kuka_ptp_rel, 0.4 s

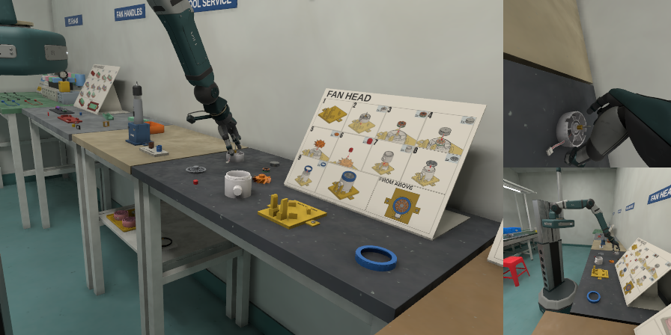R joints -36 76 76 -14 -33, 607 390 42, 33 -17 -93, 48 88 1, 52, tips 15 1 124, 15 93 125, 6 43 74. Torso joints 781. Base. Camera 321 -860 343, 26 93 -27, 97 -26 4

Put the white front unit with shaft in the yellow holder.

PTP_REL {A1 2.06, A2 0.31, A3 -2.63, A4 6.50, A5 34.48}
GRIP(52.3)
